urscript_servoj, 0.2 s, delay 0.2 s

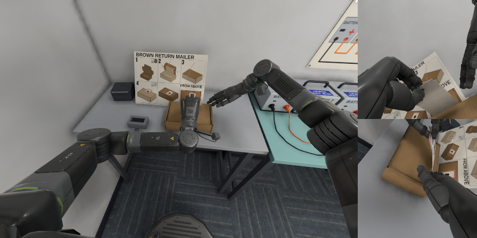R joints 80 27 -73 49 102 -78 -62, 604 -184 105, -2 -10 -99, 17 98 -10, 27, tips 55 104 74, 26 139 102, 4 153 102, -18 145 98, -40 124 84. L joints 59 18 -88 99 -41 -82 95, 573 -6 156, 88 0 -47, -47 0 -88, 0, tips 15 -41 123, 21 -53 125, 5 -53 125, -12 -48 121, -28 -50 109. Torso joints 330. Base. Camera 82 8 562, 68 8 -73, 11 -99 0
servoj([1.4012, 0.4719, -1.2654, 0.8575, 1.7779, -1.3551, -1.0878]) # right
rq_move(183) # right
set_thumb([0.055, 0.104, 0.074]) # right
set_index([0.026, 0.139, 0.102]) # right
set_middle([0.004, 0.153, 0.102]) # right
set_ring([-0.018, 0.145, 0.098]) # right
set_little([-0.040, 0.124, 0.084]) # right
servoj([1.0350, 0.3120, -1.5376, 1.7199, -0.7085, -1.4288, 1.6566]) # left
rq_move(255) # left
set_thumb([0.015, -0.041, 0.123]) # left
set_index([0.021, -0.053, 0.125]) # left
set_middle([0.005, -0.053, 0.125]) # left
set_ring([-0.012, -0.048, 0.121]) # left
set_little([-0.028, -0.050, 0.109]) # left
set_torso([0.330])
set_base([0.000, 0.000, 0.0000])

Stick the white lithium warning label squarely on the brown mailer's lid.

rq_move(182) # right
set_thumb([0.056, 0.104, 0.074]) # right
set_index([0.026, 0.143, 0.097]) # right
set_middle([0.004, 0.153, 0.103]) # right
set_little([-0.040, 0.125, 0.083]) # right
servoj([1.0131, 0.3073, -1.5468, 1.6926, -0.7349, -1.4199, 1.6819]) # left
set_thumb([0.016, -0.049, 0.121]) # left
set_index([0.021, -0.047, 0.123]) # left
set_middle([0.005, -0.049, 0.123]) # left
set_little([-0.028, -0.049, 0.109]) # left
